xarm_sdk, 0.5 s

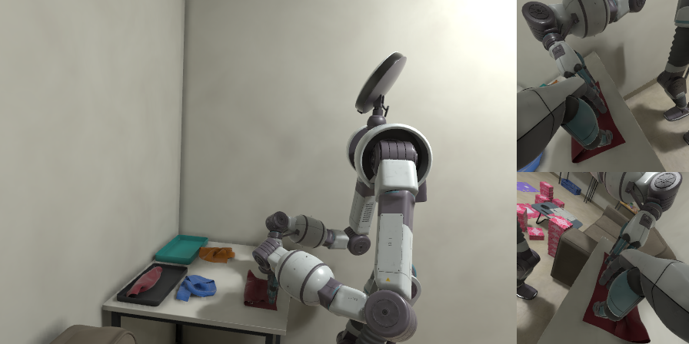R 393 -25 36, 0 2 -100, -1 100 2, 41, tips 22 27 153, 30 89 155, 6 88 154. L 386 117 36, 0 -4 -100, -4 100 -4, 41, tips 21 -27 153, 30 -89 155, 6 -88 154. Base. Camera 266 1400 704, 16 -98 -14, -98 -17 6
right.set_servo_cartesian([392.8, -24.7, 36.2, 178.8, 0.0, -179.7])
right.set_gripper_position(293)
right.move_thumb(21.6, 27.0, 153.4)
right.move_index(30.0, 89.0, 154.5)
right.move_middle(5.8, 87.7, 154.0)
left.set_servo_cartesian([386.1, 117.0, 36.0, -177.6, 0.1, -177.5])
left.set_gripper_position(294)
left.move_thumb(21.0, -26.7, 153.0)
left.move_index(29.9, -88.9, 154.9)
left.move_middle(5.9, -87.6, 154.3)
base.move(0.0, 0.0, 0.0)

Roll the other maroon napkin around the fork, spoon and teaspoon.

right.set_servo_cartesian([393.1, -23.8, 16.8, 179.2, 0.0, -179.4])
right.set_gripper_position(305)
right.move_thumb(21.8, 26.7, 153.4)
right.move_index(29.9, 89.4, 154.5)
right.move_middle(5.8, 91.7, 155.0)
left.set_servo_cartesian([385.3, 115.4, 17.9, -177.8, 0.1, -177.7])
left.set_gripper_position(314)
left.move_thumb(21.2, -26.5, 153.0)
left.move_index(29.8, -88.9, 154.8)
left.move_middle(5.9, -92.7, 154.9)
base.move(-0.1, 0.2, 0.0)
